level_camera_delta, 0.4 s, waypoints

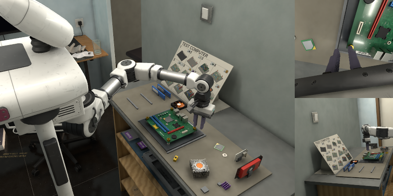R 234 752 913, 0 100 0, -85 0 53, 22. Base. Camera 827, 0 55 84, 100 0 0

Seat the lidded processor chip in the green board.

R572509436500499500525 B500500500
